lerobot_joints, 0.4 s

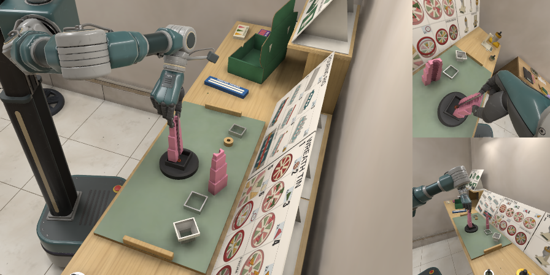R joints 122 42 -125 112 -81 107 -11, 452 -235 198, 4 -1 -100, -31 -95 -1, 16, tips 16 24 124, 15 65 126, 7 45 63, -10 43 56, -22 42 51. Torso joints 660. Base. Camera 543 -1042 891, 0 73 -68, 100 3 3
{"j1.pos": 122.3, "j2.pos": 42.1, "j3.pos": -124.5, "j4.pos": 112.0, "j5.pos": -81.4, "j6.pos": 106.9, "j7.pos": -11.4, "grip.pos": 17, "thumb_x.pos": 15.7, "thumb_y.pos": 23.8, "thumb_z.pos": 124.4, "index_x.pos": 14.8, "index_y.pos": 65.5, "index_z.pos": 125.9, "middle_x.pos": 6.9, "middle_y.pos": 44.5, "middle_z.pos": 62.7, "ring_x.pos": -10.2, "ring_y.pos": 43.0, "ring_z.pos": 56.0, "little_x.pos": -22.0, "little_y.pos": 42.3, "little_z.pos": 51.0, "t1.pos": 659.6, "forward.pos": 0.0, "left.pos": 0.0, "turn_left.pos": 0.0}

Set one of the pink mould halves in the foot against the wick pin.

{"j1.pos": 120.6, "j2.pos": 41.8, "j3.pos": -125.1, "j4.pos": 112.7, "j5.pos": -82.7, "j6.pos": 105.7, "j7.pos": -10.4, "grip.pos": 1, "thumb_x.pos": 17.0, "thumb_y.pos": 38.4, "thumb_z.pos": 121.4, "index_x.pos": 17.2, "index_y.pos": 50.0, "index_z.pos": 121.4, "middle_x.pos": 6.9, "middle_y.pos": 44.6, "middle_z.pos": 62.7, "ring_x.pos": -10.5, "ring_y.pos": 43.0, "ring_z.pos": 55.9, "little_x.pos": -21.3, "little_y.pos": 41.5, "little_z.pos": 51.6, "t1.pos": 659.6, "forward.pos": 0.1, "left.pos": -0.1, "turn_left.pos": 0.0}
